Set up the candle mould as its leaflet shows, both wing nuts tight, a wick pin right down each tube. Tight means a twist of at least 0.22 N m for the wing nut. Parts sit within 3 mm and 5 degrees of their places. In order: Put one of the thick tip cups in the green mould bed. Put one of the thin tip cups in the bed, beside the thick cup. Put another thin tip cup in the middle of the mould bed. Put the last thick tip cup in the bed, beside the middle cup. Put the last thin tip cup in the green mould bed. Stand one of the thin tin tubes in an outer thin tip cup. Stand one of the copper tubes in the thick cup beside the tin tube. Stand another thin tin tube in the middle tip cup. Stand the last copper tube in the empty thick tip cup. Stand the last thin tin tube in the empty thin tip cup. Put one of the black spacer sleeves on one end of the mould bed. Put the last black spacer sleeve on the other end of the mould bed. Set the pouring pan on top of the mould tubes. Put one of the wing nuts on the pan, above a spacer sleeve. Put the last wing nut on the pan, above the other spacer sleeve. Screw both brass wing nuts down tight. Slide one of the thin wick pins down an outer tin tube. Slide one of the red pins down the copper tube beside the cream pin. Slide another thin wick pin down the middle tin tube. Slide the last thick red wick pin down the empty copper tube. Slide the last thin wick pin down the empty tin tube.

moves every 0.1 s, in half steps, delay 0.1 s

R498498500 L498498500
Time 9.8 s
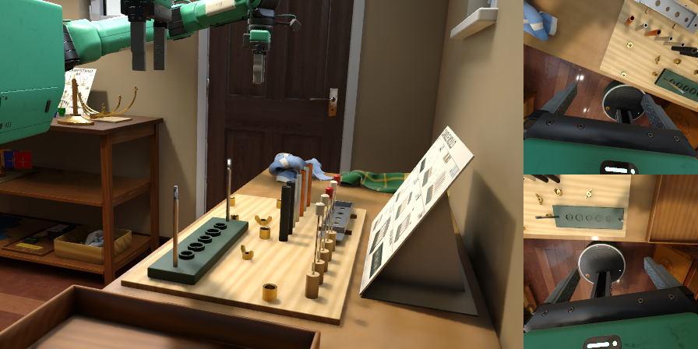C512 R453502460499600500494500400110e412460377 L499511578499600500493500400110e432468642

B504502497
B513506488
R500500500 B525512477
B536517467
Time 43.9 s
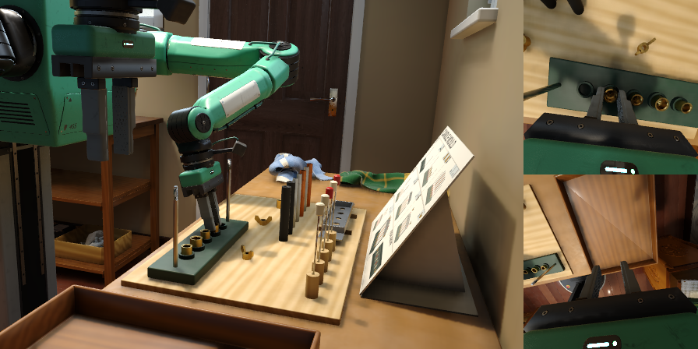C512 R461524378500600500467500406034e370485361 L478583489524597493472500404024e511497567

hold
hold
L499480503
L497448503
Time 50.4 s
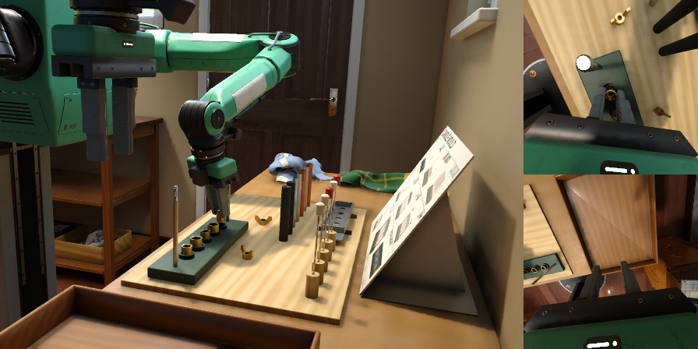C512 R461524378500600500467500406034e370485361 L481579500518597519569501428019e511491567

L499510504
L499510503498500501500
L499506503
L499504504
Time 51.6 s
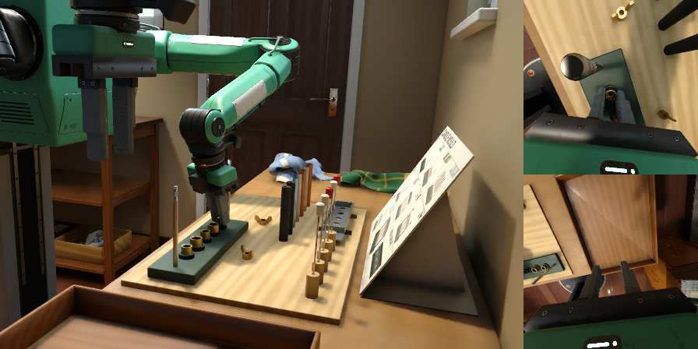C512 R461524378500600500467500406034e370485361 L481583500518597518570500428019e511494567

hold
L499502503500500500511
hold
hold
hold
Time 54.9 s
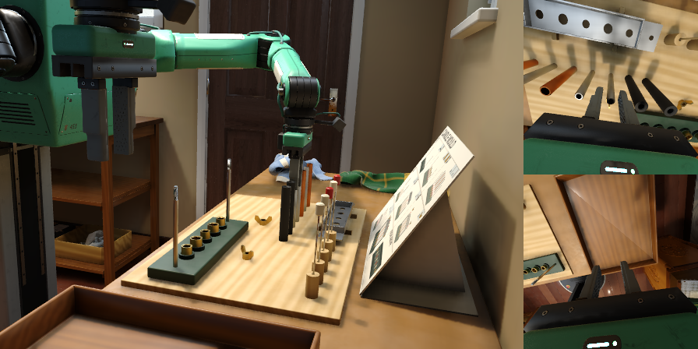C512 R461524378500600500467500406034e370485361 L523568521500600500472500404027e508488610

hold
hold
hold
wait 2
L498470501
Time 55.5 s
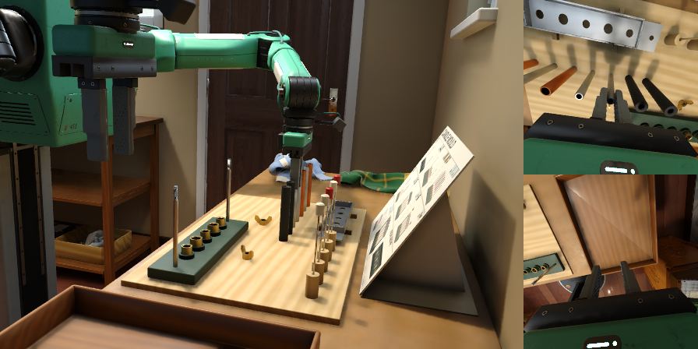C512 R461524378500600500467500406034e370485361 L523568521499600501472500404012e508488610

L496440501
L489420498e495458504
L473416490e496454495
L442440468
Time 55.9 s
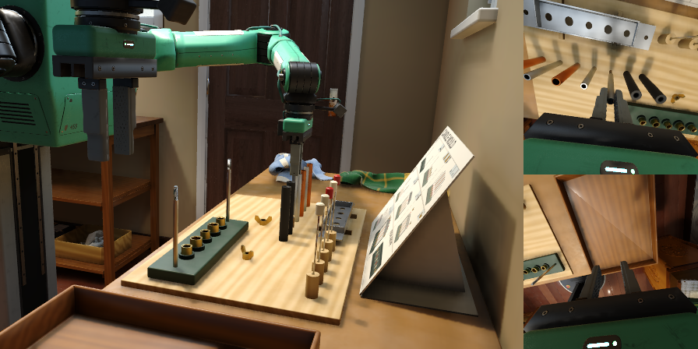C512 R461524378500600500467500406034e370485361 L521555521500600500472500404012e507480611

L411468447
L402490433
L403494426
L408500422e514492408
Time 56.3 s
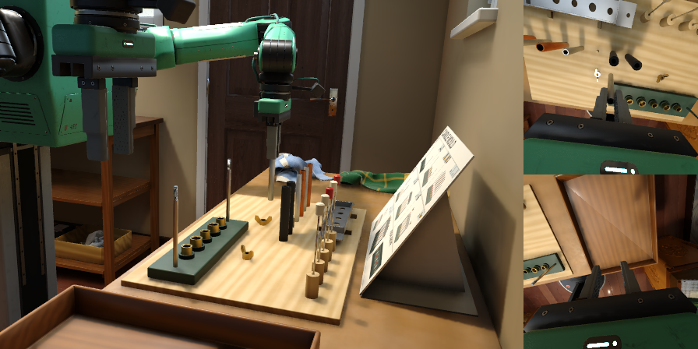C512 R461524378500600500467500406034e370485361 L503549509500600501472501404012e509477598

L414502420e510490403
L423502415
L428504411
L431506403
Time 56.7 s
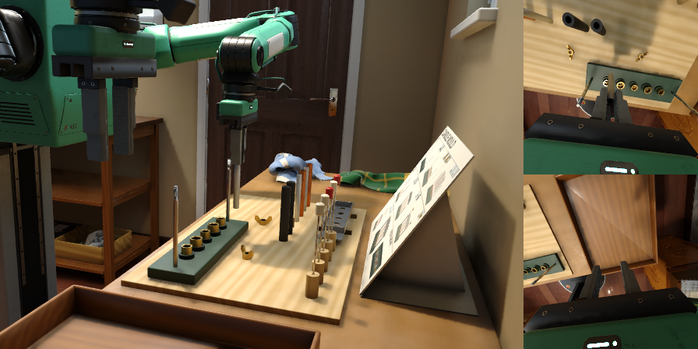C512 R461524378500600500467500406034e370485361 L486550490500600501472501404012e511476575

L439508401
L447510398
L454512400e474514390
L464512417e475514411
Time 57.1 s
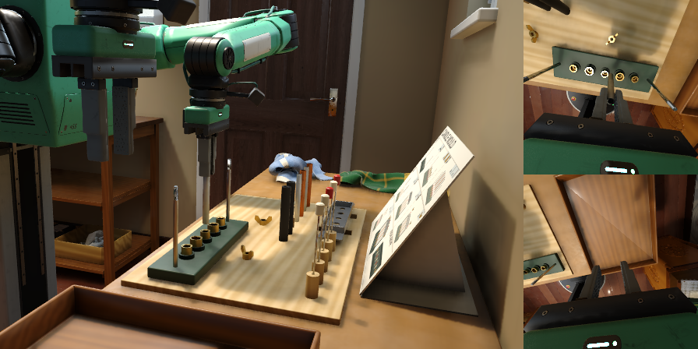C512 R461524378500600500467500406034e370485361 L473552468500600501472501404012e506478550

L477512442e481514441
L491508474e490510472
L498502494e497506492
Le500502500
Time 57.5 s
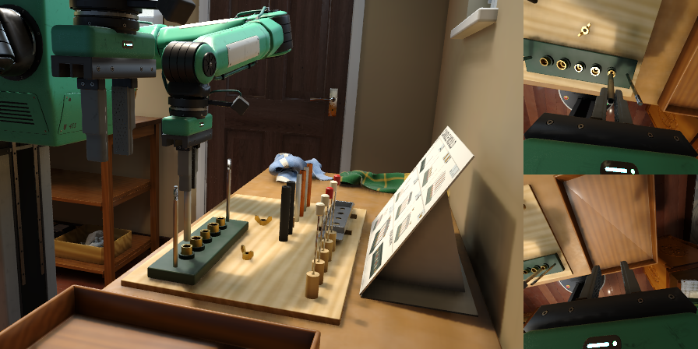C512 R461524378500600500467500406034e370485361 L469555458500600501472501404012e504480542

hold
hold
L499502503
L499508503
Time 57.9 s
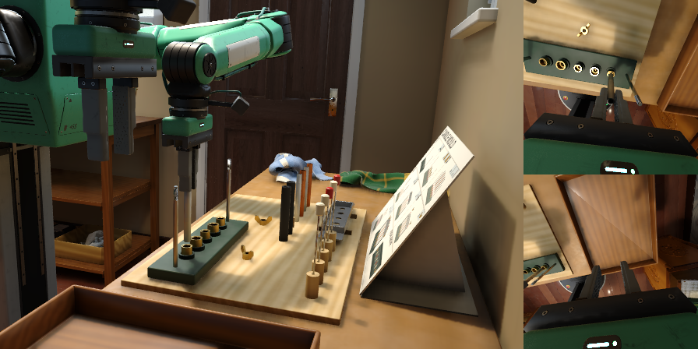C512 R461524378500600500467500406034e370485361 L469554458500600501472500404012e504480542

L499512503
L499514503
L499514503
L499516503
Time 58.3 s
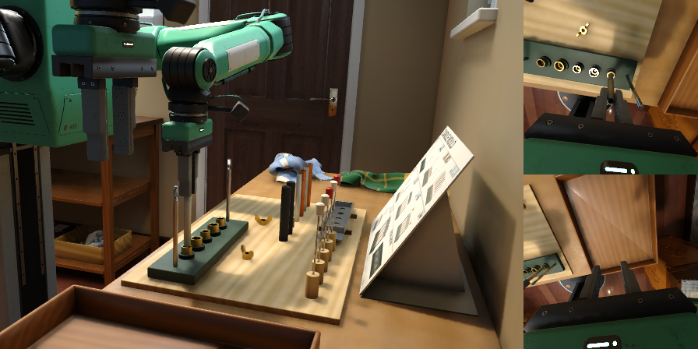C512 R461524378500600500467500406034e370485361 L469558458500600501472500404012e504482542

L499512503
L499508503
L499504503
hold
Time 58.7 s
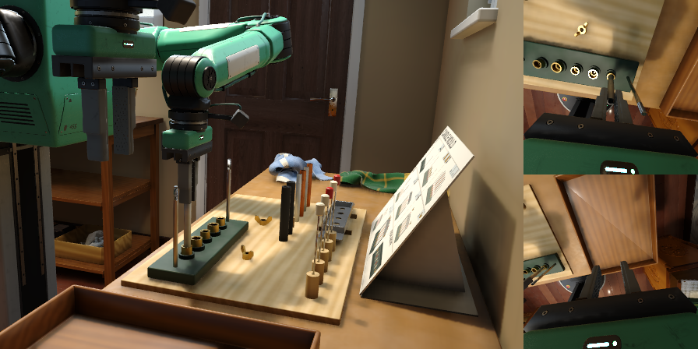C512 R461524378500600500467500406034e370485361 L469560458500600501472501404012e504483542

hold
L499500503500500500511
hold
hold
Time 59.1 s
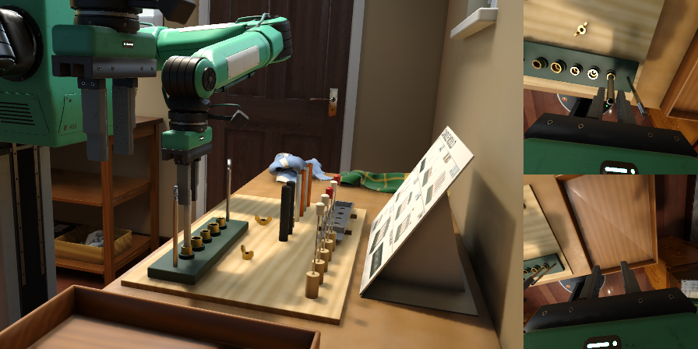C512 R461524378500600500467500406034e370485361 L469560458500600501472501404023e504483542

hold
L499482503
L499452503
L504428511
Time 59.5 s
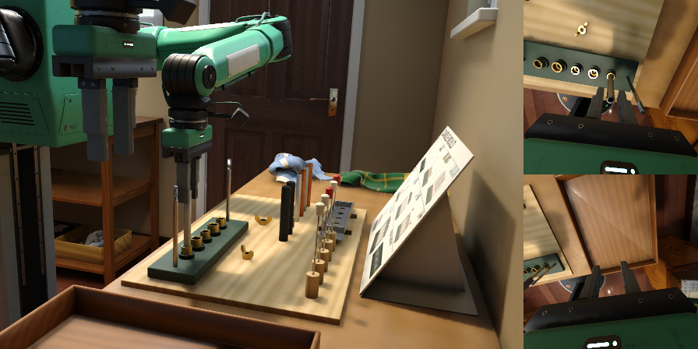C512 R461524378500600500467500406034e370485361 L469556458500600501472501404023e504481542

L511418526
L529434551500500500508
L552466581
L568492601e526490610
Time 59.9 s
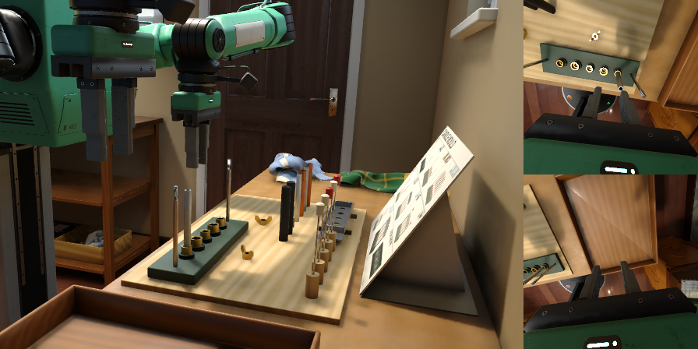C512 R461524378500600500467500406034e370485361 L476543467500600500472500404031e507474555

L573504610
L570506607
L573508608
L573512608
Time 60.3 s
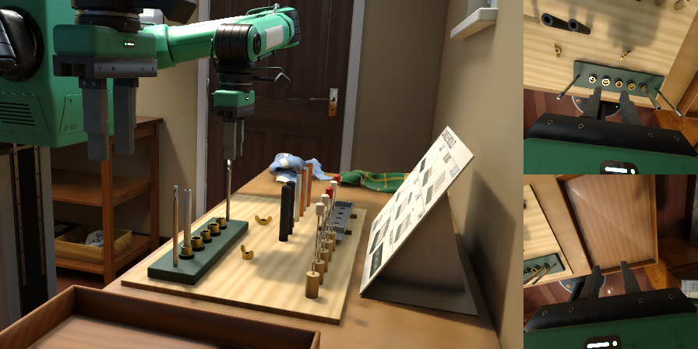C512 R461524378500600500467500406034e370485361 L492545490500600500472500404031e511475581

L570514607
L570514607e488510608
L570516607e481508602
L569518605
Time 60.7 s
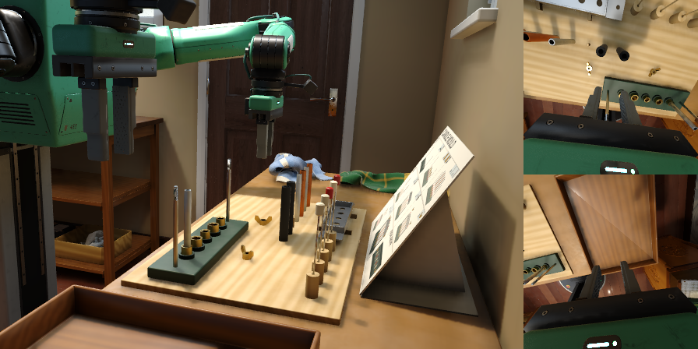C512 R461524378500600500467500406034e370485361 L507548513499600500472500404031e508478605

L570520607
L569522605
L569526605
L560528589e474516558
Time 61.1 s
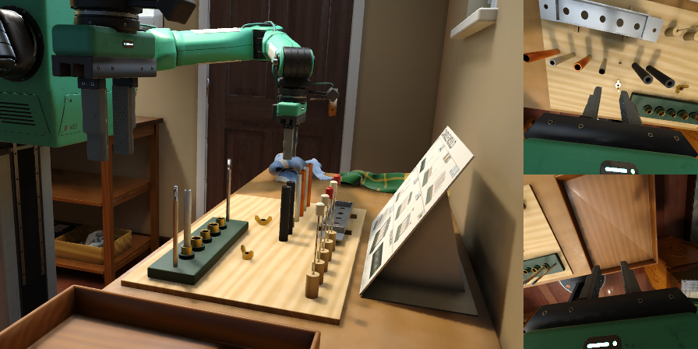C512 R461524378500600500467500406034e370485361 L523553534499600500472500404031e502483624

L543530567e481512541
L525522540
L510510516
hold
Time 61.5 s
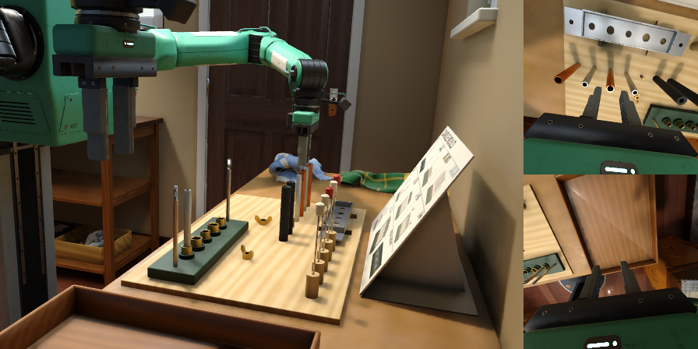C512 R461524378500600500467500406034e370485361 L529558544499600500472500404031e499485630

hold
hold
hold
L499520503
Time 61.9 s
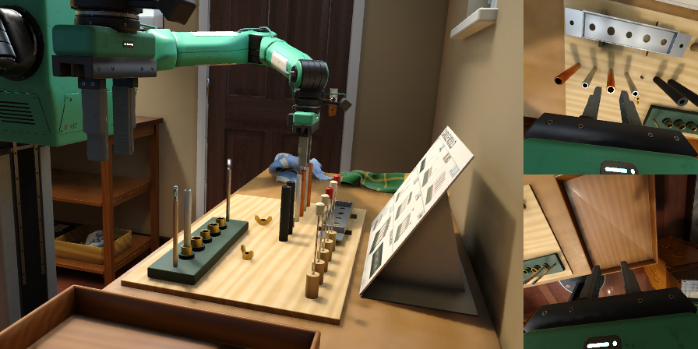C512 R461524378500600500467500406034e370485361 L529558544499600501472500404031e499485630

L499540503
L499542503
L498532501
L496520501
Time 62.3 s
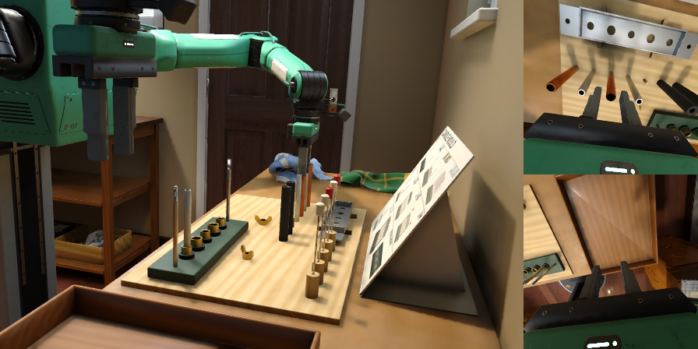C512 R461524378500600500467500406034e370485361 L529566544499600501472500404031e499488629

L499510503
hold
hold
L498498501500500500469
hold
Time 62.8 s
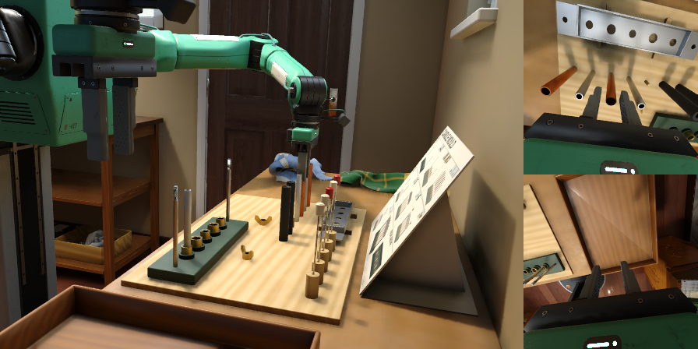C512 R461524378500600500467500406034e370485361 L529568544499600501472500404031e500489629

hold
hold
hold
hold
L499470503
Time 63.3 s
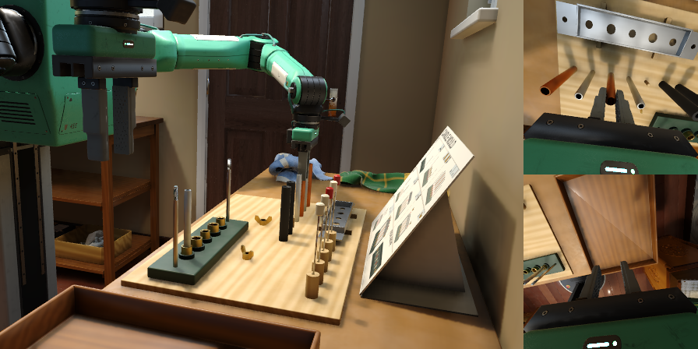C512 R461524378500600500467500406034e370485361 L529568544499600501472501404016e500489629

L496440501
L488418496e495462504
L474416486e497462499
L446434462e507470483
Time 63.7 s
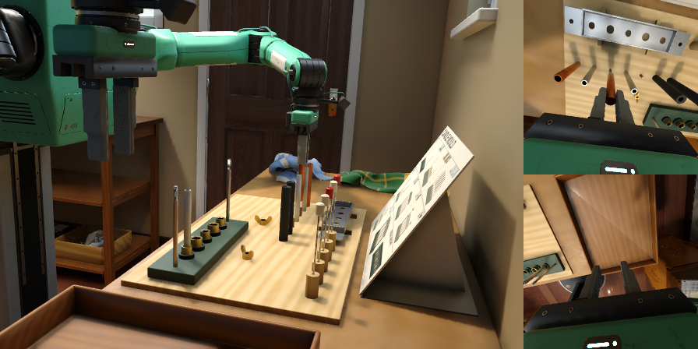C512 R461524378500600500467500406034e370485361 L527553543500600500472500404016e498482630

L417460440e517478464
L406480427e525484446
L406486421e530486434
L411490417498500501500e530486419
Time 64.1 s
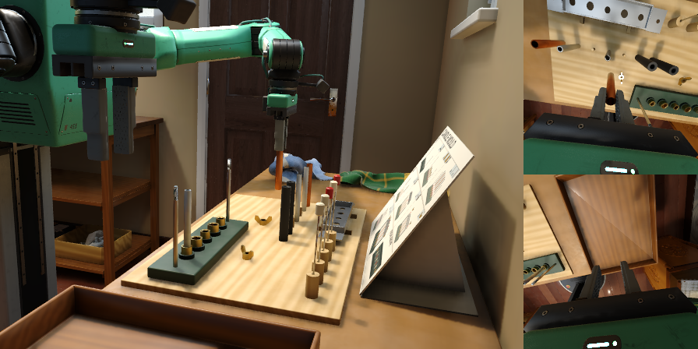C512 R461524378500600500467500406034e370485361 L509547528500600501472501404016e503478620

L416492413e530488413
L422494411e528488401
L425496408e524490389
L430500406e518494385
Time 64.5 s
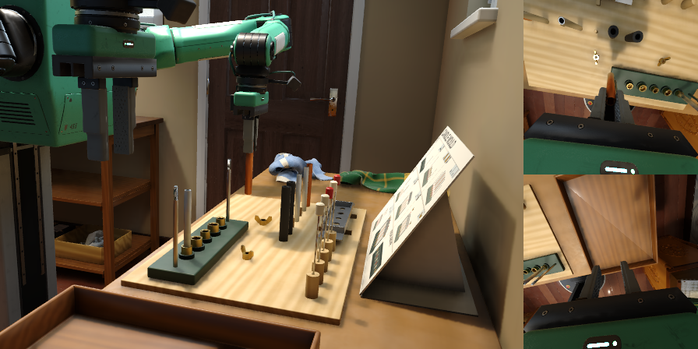C512 R461524378500600500467500406034e370485361 L492546509500600501472501404016e509475599

L435502402e513500381
L442504398e506502379
L446508396
L450516395
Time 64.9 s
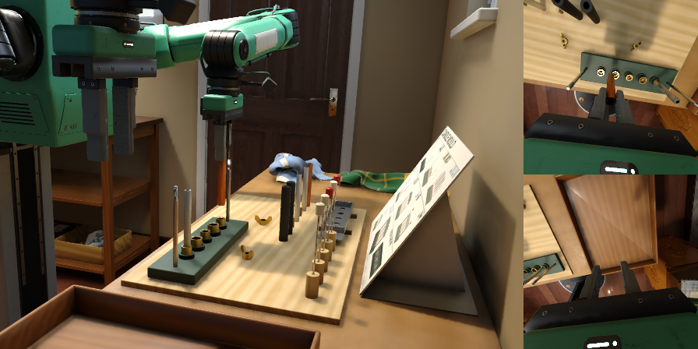C512 R461524378500600500467500406034e370485361 L479547486500600501472501404016e510475572

L458520400
L471528423
L483530453
L493520481
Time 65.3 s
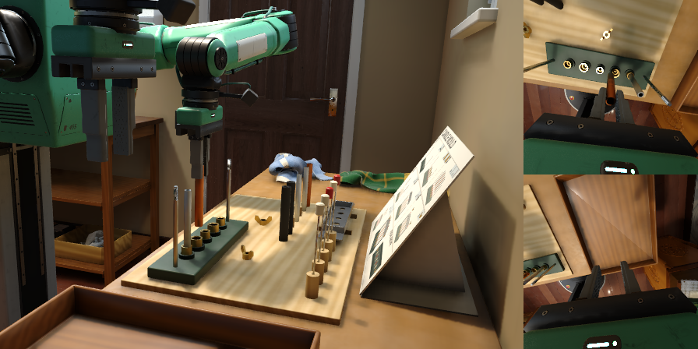C512 R461524378500600500467500406034e370485361 L472553469500600501472501404016e508479554

L497506497
hold
hold
L501502502
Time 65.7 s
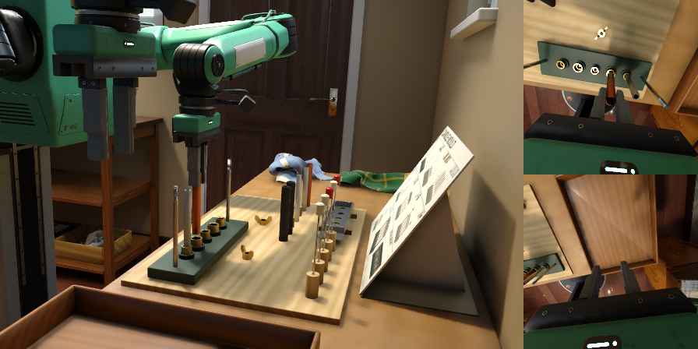C512 R461524378500600500467500406034e370485361 L472554468500600500472500404016e507480553

L500508500
L499512503
L499512503
L499514503
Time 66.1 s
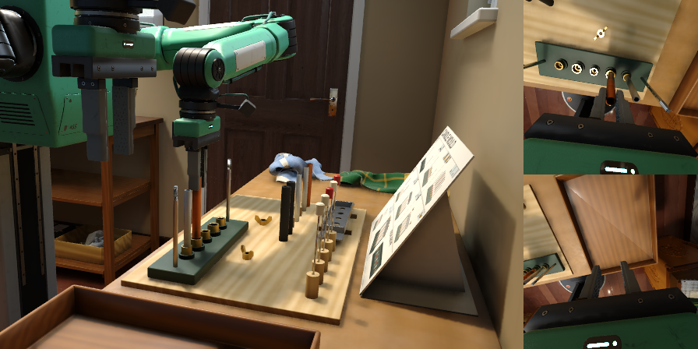C512 R461524378500600500467500406034e370485361 L472557468500600500472500404016e508482552

L499514503
L499512503
L499508503500500500500
L499504503
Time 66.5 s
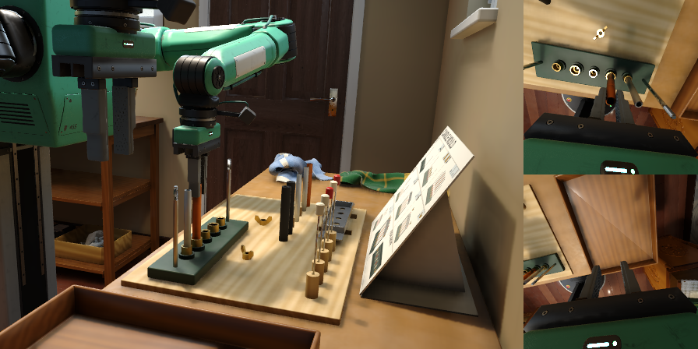C512 R461524378500600500467500406034e370485361 L472560468500600501472500404016e508483552

hold
hold
L497500503500500500511
hold
L499500503
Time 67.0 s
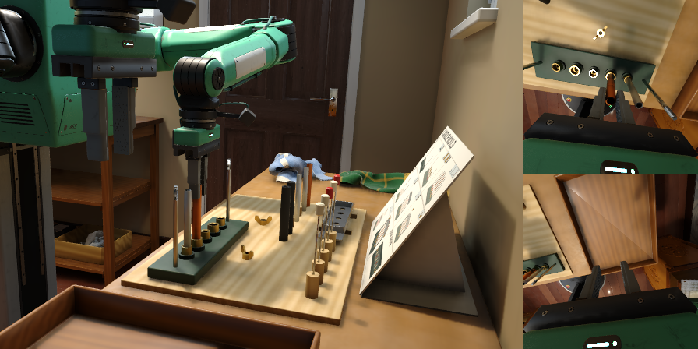C512 R461524378500600500467500406034e370485361 L472560468499600501472500404027e508484552

hold
L499484503
L499456503
L500430506e496456508
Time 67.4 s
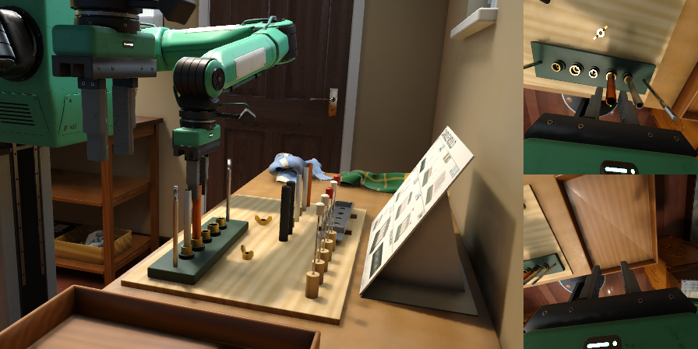C512 R461524378500600500467500406034e370485361 L472558468499600501472500404027e508482552

L507418514
L526432537
L554468568
L572494589
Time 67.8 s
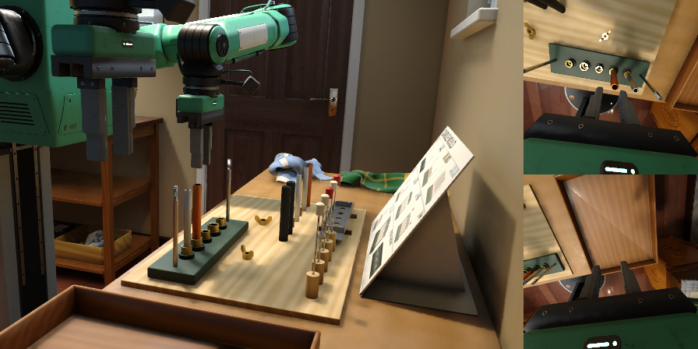C512 R461524378500600500467500406034e370485361 L476544473500600500472500404027e509474563

L577508596
L574514595
L572516593e501512597
L573518593e496510601
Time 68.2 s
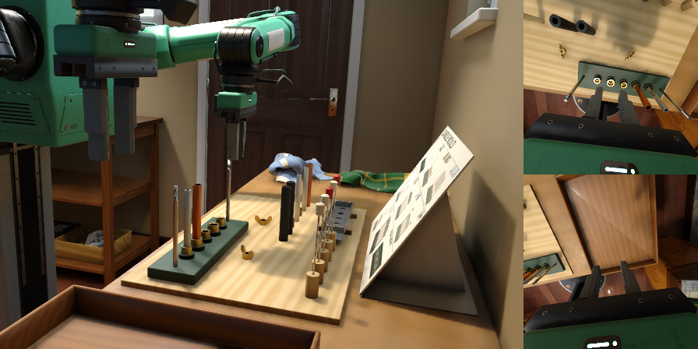C512 R461524378500600500467500406034e370485361 L493546493499600500472500404027e511477586

L576518594
L576522594
L574522593
L574524593
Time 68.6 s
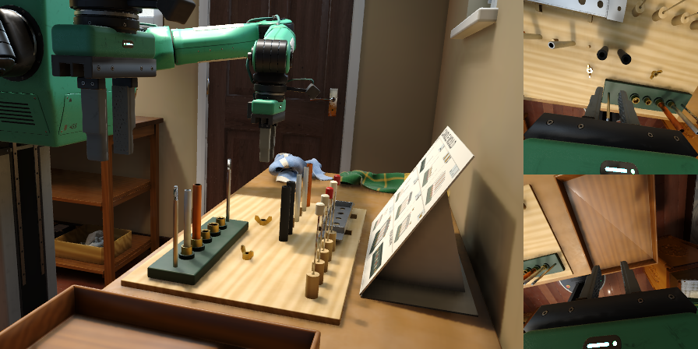C512 R461524378500600500467500406034e370485361 L509551512499600500472500404027e508481607

L570526590e478514574
L562526578
L546524558
L525518536
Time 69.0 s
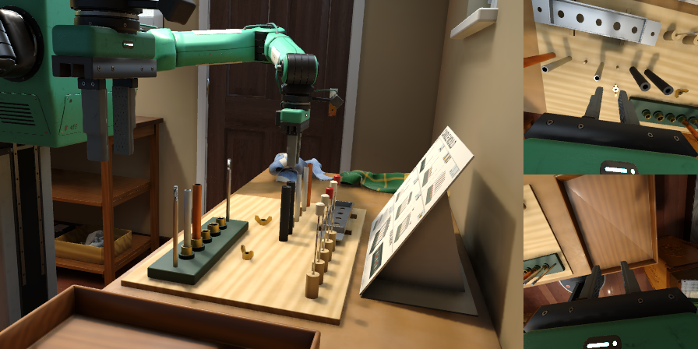C512 R461524378500600500467500406034e370485361 L523556530499600500472500404027e504484620

L510508516
hold
hold
hold
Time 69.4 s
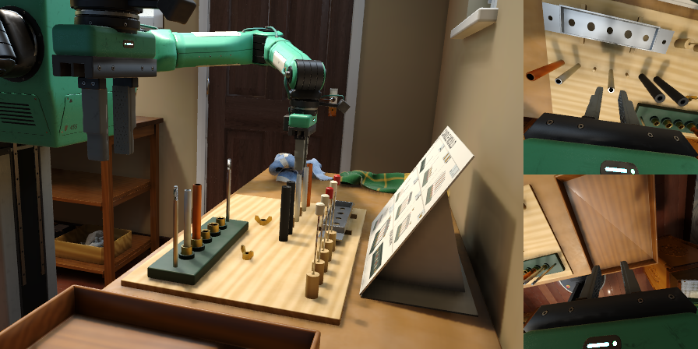C512 R461524378500600500467500406034e370485361 L526558533499600501472500404027e503485621

hold
L498518501
L498538501
L499542503
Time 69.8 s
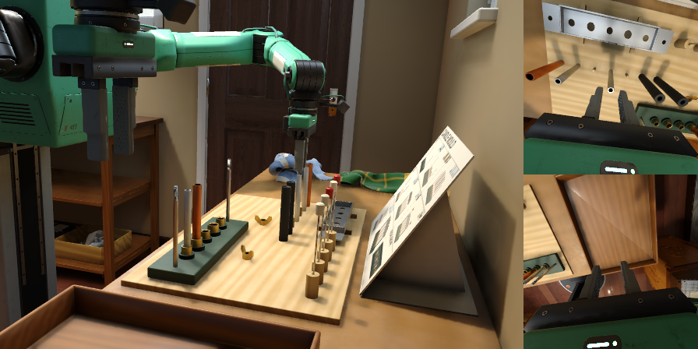C512 R461524378500600500467500406034e370485361 L526561533499600501472501404027e504487621

L499530503499500498500
L499518503
L499508503
hold
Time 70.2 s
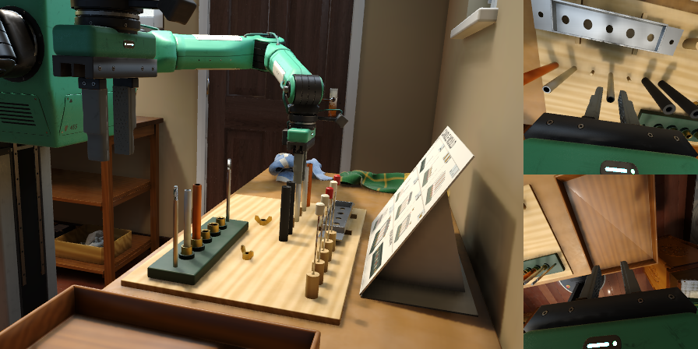C512 R461524378500600500467500406034e370485361 L526567533500600501472501404027e504489620

L499500503
L498500501500500500473
hold
hold
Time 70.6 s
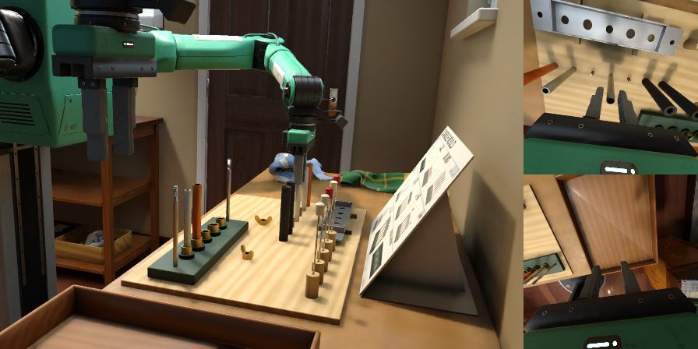C512 R461524378500600500467500406034e370485361 L526568532500600501472501404013e504489620

hold
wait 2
L499470503
L496440501e497470503
L490416495e496458501
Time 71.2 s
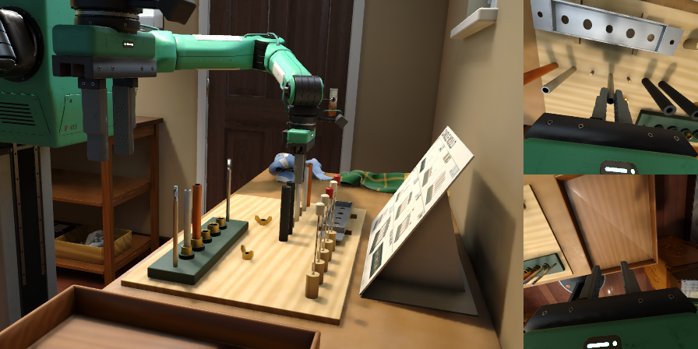C512 R461524378500600500467500406034e370485361 L526564532500600501472501404012e504486621

L479416482e500460489
L453440453e511474466
L429470426e521482441
L416490413e526486423
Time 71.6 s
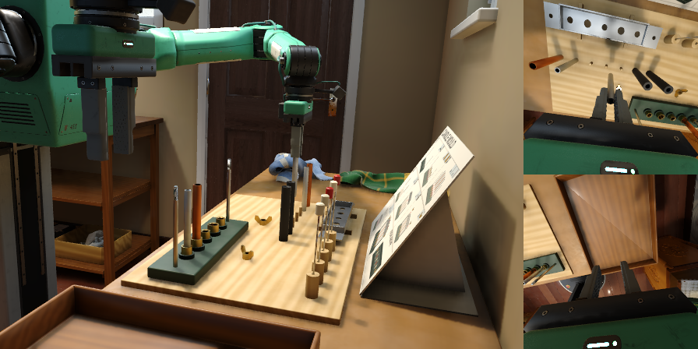C512 R461524378500600500467500406034e370485361 L519550525500600501472501404012e505479614

L415496411
L413500412
L416502413
L413506412
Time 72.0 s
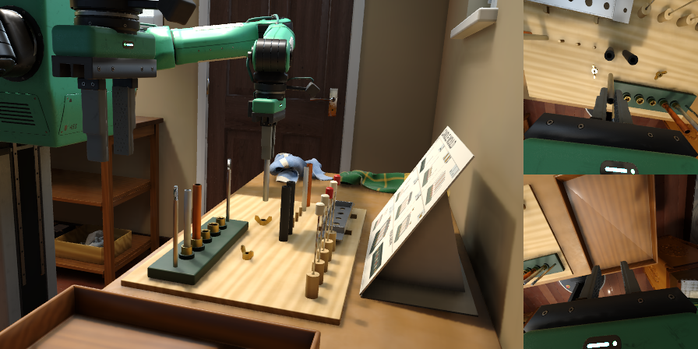C512 R461524378500600500467500406034e370485361 L501549506500600501472501404012e510478594

L416508413e508502391
L416510413e502498393
L422512419
L437516437
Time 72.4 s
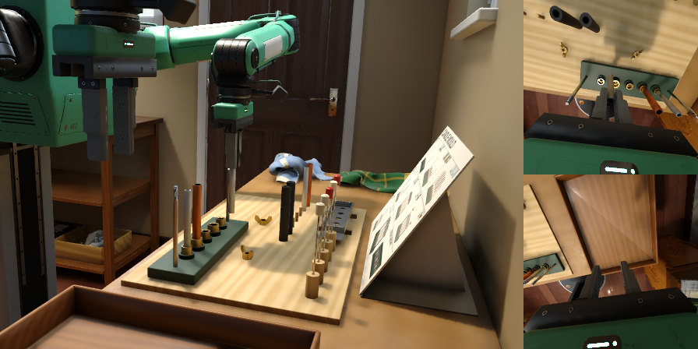C512 R461524378500600500467500406034e370485361 L483551487500600501472501404012e511478571

L455516457
L476510481
hold
hold
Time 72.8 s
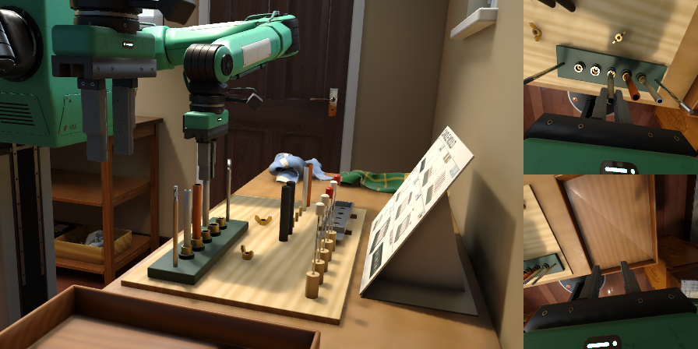C512 R461524378500600500467500406034e370485361 L475554479500600501472501404012e510480563

hold
L498502501
L498508501497500499500
L499512503
